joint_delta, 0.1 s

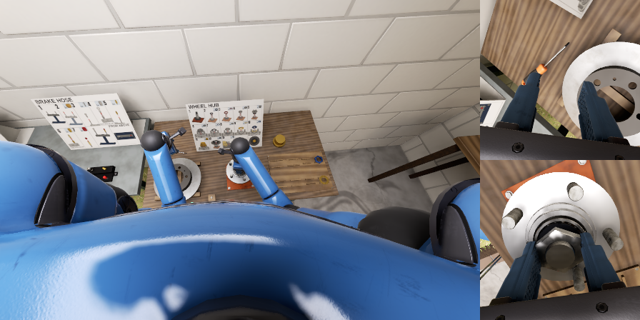R joints -39 6 99 0 -104 131, 385 31 142, 0 0 -100, 100 -5 0, 45. L joints 21 -8 129 0 -97 100, 425 351 246, 39 15 -91, -77 -48 -41, 44. Torso joints 823. Base. Camera 88 6 917, 40 3 -92, 8 -100 0

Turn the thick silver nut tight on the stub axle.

R503500499501498771491 L498500500499500501500 B500500500
